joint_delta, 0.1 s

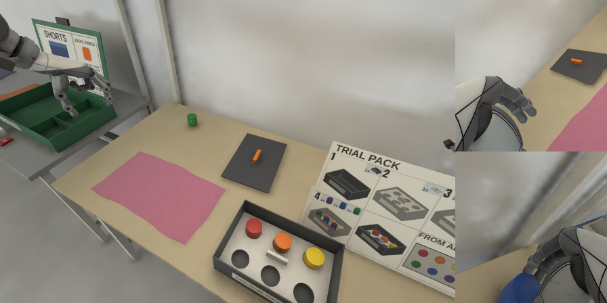R joints 66 79 -112 47 -91 46 -94, 539 -803 68, 0 0 -100, 0 -100 0, 39, tips 14 23 134, 26 78 136, 6 78 135, -11 45 63. L joints 107 88 -103 108 118 -44 -13, 633 347 366, 0 0 -100, -71 71 0, 68, tips 12 -9 134, 26 -93 136, 6 -93 136, -11 -43 72. Torso joints 803. Base. Head -1 44. Camera 139 -4 666, 72 -2 -69, -2 -100 0

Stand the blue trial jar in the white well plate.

R554541495563466532508485t502530491i498484496m500485495r500501498 L500501500501500500500500t500500500i500500500m500500500r500500500
